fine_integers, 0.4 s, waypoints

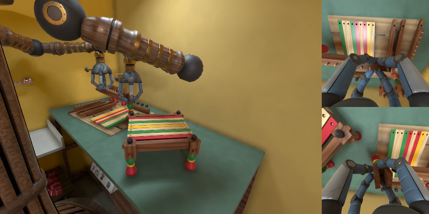R 525 -213 198, 0 0 -100, 86 51 0, 36, tips 0 -20 172, 30 -9 175, -5 35 176, -16 -2 171. L 606 51 216, 0 -1 -100, -50 87 -1, 24, tips 0 22 175, 19 6 174, -4 -22 174, -20 -8 175. Base. Camera -311 -667 517, 89 27 -37, 31 -95 3
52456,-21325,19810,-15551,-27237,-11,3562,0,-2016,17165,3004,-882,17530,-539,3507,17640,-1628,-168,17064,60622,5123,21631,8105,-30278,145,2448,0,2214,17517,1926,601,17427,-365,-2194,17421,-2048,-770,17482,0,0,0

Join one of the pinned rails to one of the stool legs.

52522,-21161,19835,-15535,-27237,-18,2018,0,-1960,17081,-738,1208,14860,1366,-444,14939,-1657,571,17076,60691,5193,21662,8112,-30266,198,943,-200,18,16119,-1005,-1911,15208,1852,601,15424,858,1923,15280,-4,-12,1
